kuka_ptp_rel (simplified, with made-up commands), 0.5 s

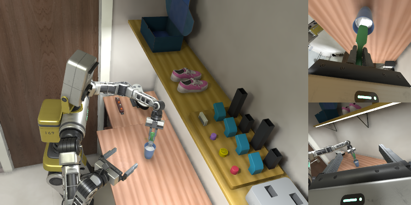R joints 11 54 62 119 -58 88 -13, 300 -360 1300, 68 73 -7, 73 -68 2, 110. L joints 68 27 -65 79 -86 84 122, 494 53 961, -12 -49 -86, 97 -24 0, 17. Torso joints 438. Base. Camera 226 -1117 2315, 15 73 -66, 99 -8 14

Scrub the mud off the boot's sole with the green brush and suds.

L: PTP_REL {A1 -4.32, A2 -0.76, A3 -1.91, A4 -2.86, A5 -2.31, A6 -4.46, A7 -3.96}
L: GRIP(0.0)
